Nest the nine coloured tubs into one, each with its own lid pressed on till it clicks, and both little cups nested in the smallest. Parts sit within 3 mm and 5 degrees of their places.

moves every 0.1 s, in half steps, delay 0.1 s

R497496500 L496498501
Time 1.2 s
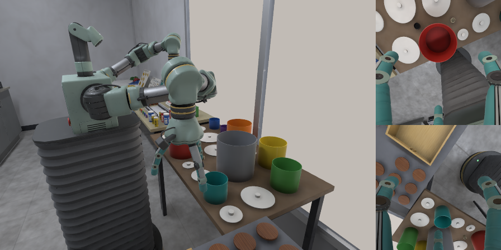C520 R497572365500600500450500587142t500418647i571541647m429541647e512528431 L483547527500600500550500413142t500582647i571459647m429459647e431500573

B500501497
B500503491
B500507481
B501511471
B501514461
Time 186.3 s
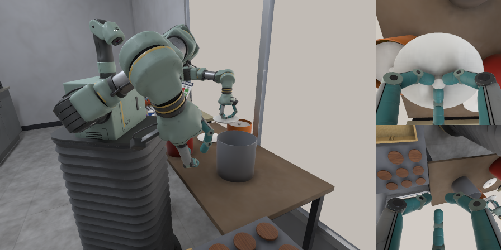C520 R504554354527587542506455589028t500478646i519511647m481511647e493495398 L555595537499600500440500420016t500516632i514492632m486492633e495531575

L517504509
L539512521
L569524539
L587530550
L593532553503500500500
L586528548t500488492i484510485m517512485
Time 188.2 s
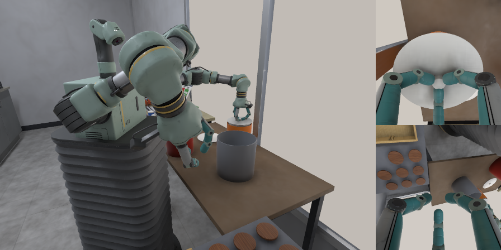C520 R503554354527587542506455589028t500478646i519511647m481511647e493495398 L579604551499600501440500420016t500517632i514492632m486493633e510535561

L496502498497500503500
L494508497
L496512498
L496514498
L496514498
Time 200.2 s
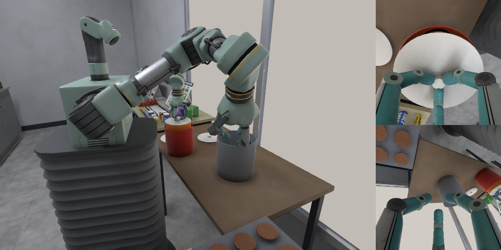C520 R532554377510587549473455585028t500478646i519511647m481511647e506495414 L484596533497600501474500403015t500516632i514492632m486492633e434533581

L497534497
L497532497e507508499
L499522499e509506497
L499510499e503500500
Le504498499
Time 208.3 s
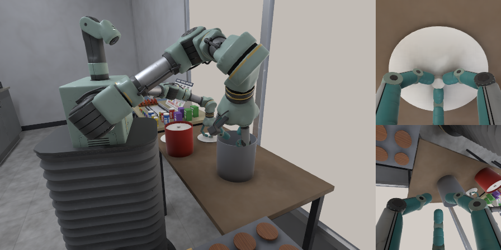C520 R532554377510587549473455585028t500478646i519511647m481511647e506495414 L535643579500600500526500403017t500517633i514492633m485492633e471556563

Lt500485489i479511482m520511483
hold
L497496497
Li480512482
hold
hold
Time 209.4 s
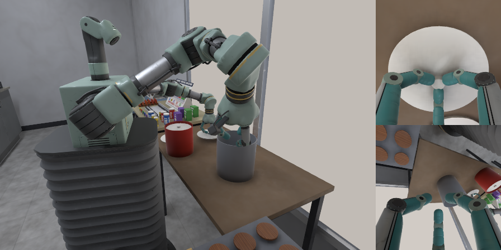C520 R532554377510587549473455585028t500478646i519511647m481511647e506495414 L533631577500600500522500402016t500516632i513492632m485492632e466549568

L466368469500518500500
L467368468501518501500
L465372465500516503500
L456386459500516503500
L444404448499516501500
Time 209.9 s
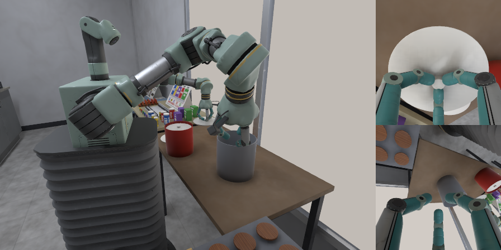C520 R532554377510587549473455585028t500478646i519511647m481511647e506495414 L526605571500600501510501400016t500516632i513492632m485492632e456534574

L427424434500516500500
L415438423500516500500
L414450422499516501500
L422458428499514501500
L440468444499510501500
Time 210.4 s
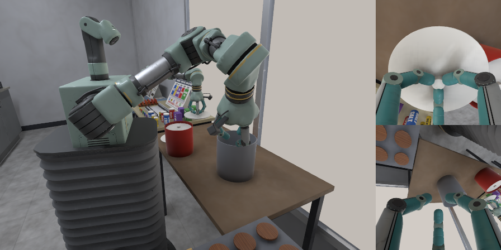C520 R532554377510587549473455585028t500478646i519511647m481511647e506495414 L510592556501600501498501400016t500516632i513492632m485492632e443529578

L459478459500508503500
L475488476
hold
L496496496500500500500m520512483
L497496497
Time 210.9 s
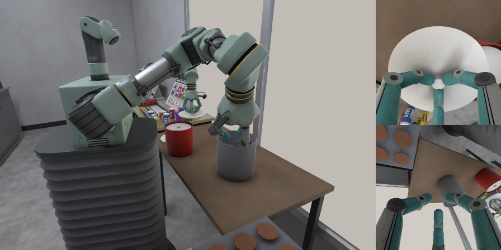C520 R532554377510587549473455585028t500478646i519511647m481511647e506495414 L505590551500600501495501400016t500516632i513492632m485492632e440529579

hold
hold
L482504484
L463512466
L437524444
L421528429497500500500
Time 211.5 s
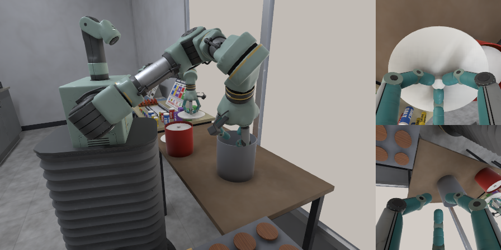C520 R532554377510587549473455585028t500478646i519511647m481511647e506495414 L502591548500600501495501400016t500516632i513492632m485492632e438530580

L415530426
L421528429
L438522445
L456516462
L477508478
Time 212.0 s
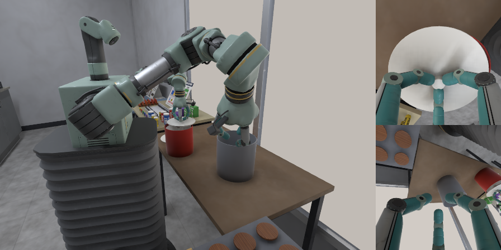C520 R532554377510587549473455585028t500478646i519511647m481511647e506495414 L486598535500600500495500400016t500516632i513492632m485492632e433534581

hold
L495498494
hold
hold
hold
L499500499
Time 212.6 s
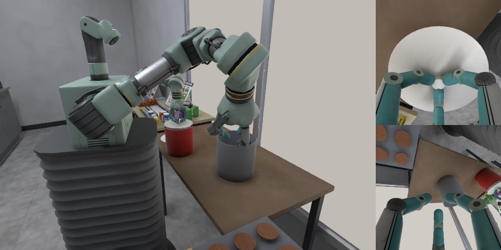C520 R532554377510587549473455585028t500478646i519511647m481511647e506495414 L484599533500600500495500400016t500516632i513492632m485492632e433534581

L499502499
L499508499
L499512499
L499514499
L499514499
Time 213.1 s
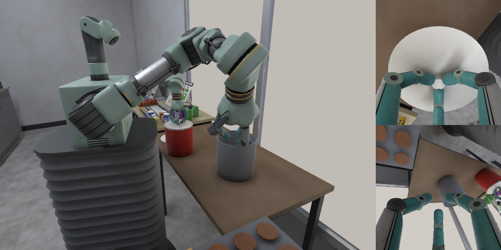C520 R532554377510587549473455585028t500478646i519511647m481511647e506495414 L484601533500600500495499400016t500516632i513492632m485492632e433535581

L499514499
L497514497
L497518497
L499522499
L499522499
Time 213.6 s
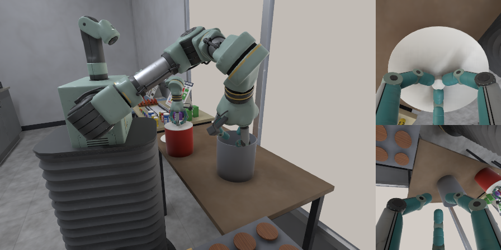C520 R532554376510586549473455585028t500478646i519511647m481511647e506495414 L484602533501600500495500400016t500516631i514492631m485492631e434535581

hold
hold
L497506500
L497494500
L497480500
L497466497
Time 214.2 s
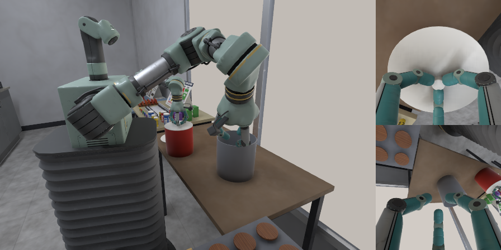C520 R532555377510587549473455585028t500478646i519511647m481511647e506496414 L484602533500600500495500400016t500516631i513492631m485492631e434535581

L500452494
L502444490e512474495
L509444483e520468492
L518442481e527466491
L525442477
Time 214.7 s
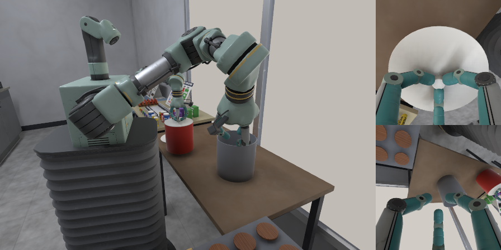C520 R532554377510587549473455585028t500478646i519511647m481511647e506495414 L485594532500600500495500400015t500516632i513493632m485492632e435531581

L529442473
L531444469
L532444467m521511482
L534444466
L534442466
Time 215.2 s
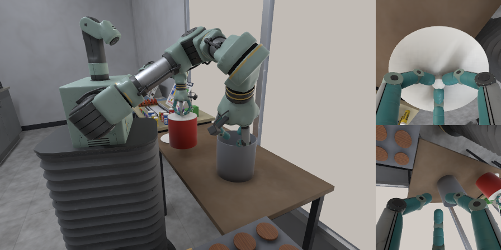C520 R532554377510587549473455585028t500478646i519511647m481511647e506495414 L492584527500600500495500400015t500516632i513493632m486492632e444524577

L535440465
L535440465
L537438463
L537438463
L538436462
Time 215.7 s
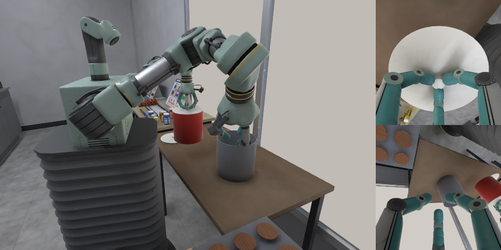C520 R532554377510587549473455585028t500478646i519511647m481511647e506495414 L499574521500600500495500400015t500516632i513493632m486492632e452519573

L538436462
L540434460
L541432459
L543430458
L544432456
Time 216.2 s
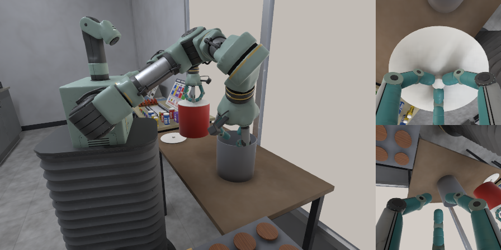C520 R532554377510587549473455585028t500478646i519511647m481511647e506495414 L509560512500600500495499400015t500516632i513493632m486492632e463508563

L553440451
L563454441
L578470428
L589482417
L597490410
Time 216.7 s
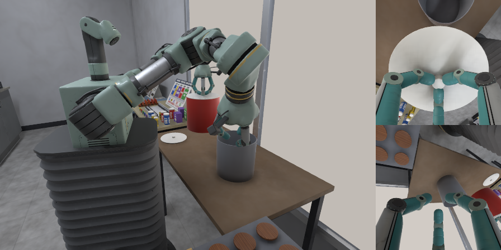C520 R532554377510587549473455585028t500478646i519511647m481511647e506495414 L522551501499600500495499400015t500516632i513493632m486492632e476502549

L600492407
L600490407
L598490409
L592490414
L583492425
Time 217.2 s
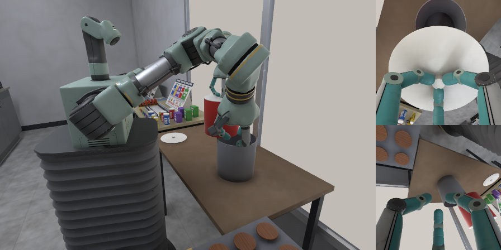C520 R532555376510587549473455585028t500478646i519511647m481511647e506495414 L544551482499600500495500400015t500516632i513493632m486492632e492501524

L564492443
L544492459
L522490480
hold
hold
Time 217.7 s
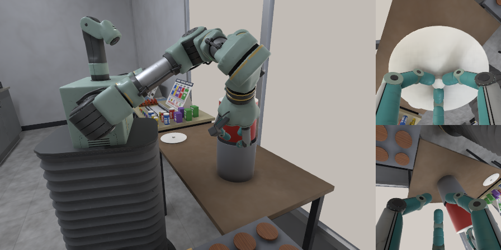C520 R532555376510586549473455585028t500478646i519511647m481511647e506495414 L556551471499600500495500400015t500516632i514493632m486492632e497502509

hold
hold
hold
hold
hold
L494494503
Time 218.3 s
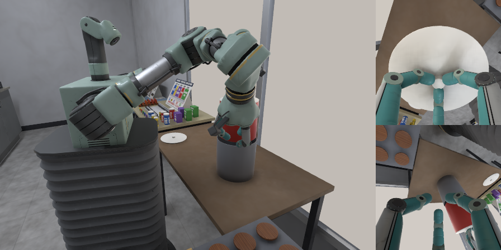C520 R532555376510586549473455585028t500478646i519511647m481511647e506495414 L556551471500600500495500400015t500516632i514493632m486492632e497502509

L493494504
hold
hold
hold
hold
hold
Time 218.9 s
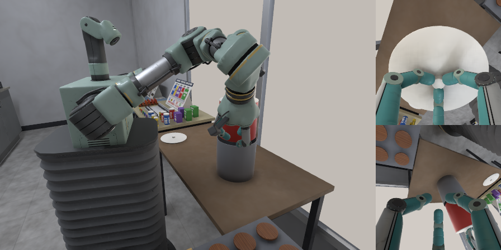C520 R532555376510586549473455585028t500478646i519511647m481511647e506495414 L556551472500600500495500400015t500516632i514493632m486492632e497502510

L496496501i479511481m520512481
L494502503
L494518503503500500500
L494532503
L496550501
L496562501
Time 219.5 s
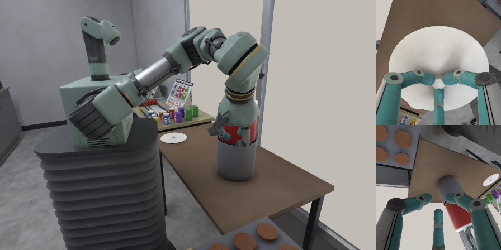C520 R532555376510586549473455585028t500478646i519511647m481511647e506495414 L556555472500600501495501400015t500516632i513493632m485493632e498505511

L494570500
L494572500
L494572500
L496570501
L494572500
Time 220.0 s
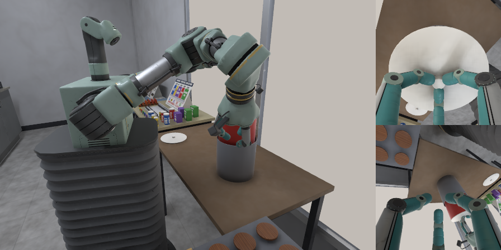C520 R532555376510586549473455585028t500478646i519511647m481511647e506495414 L556572472500600501495501400015t500516632i513493632m485493632e500515515

L494572500
L494572500
L496570501
L496570501
L496568501
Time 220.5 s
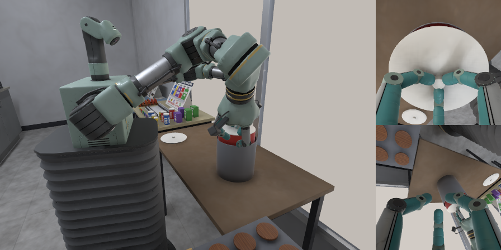C520 R532555376510586549473455585028t500478646i519511647m481511647e506495414 L556588472500600501495501400015t500516632i513493632m485493632e502525517

L496558501
L496542501
L497522500499500499500
hold
hold
